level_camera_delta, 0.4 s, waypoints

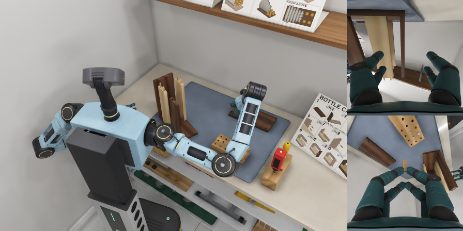R 223 964 983, -14 87 47, -96 0 -28, 3, tips 19 -9 131, 19 10 131, -19 6 130, -19 -6 130. L -298 1174 1219, 85 0 53, -53 0 85, 86, tips 19 51 131, 19 -51 131, -19 -51 131, -19 51 131. Base. Camera 1291, -6 71 71, 100 8 0

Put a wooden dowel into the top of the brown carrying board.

R346474574500484501497t500507497i500488495m500490495r500509496 L499500500500500500501t500500500i500500500m500499500r500500500 B500500500
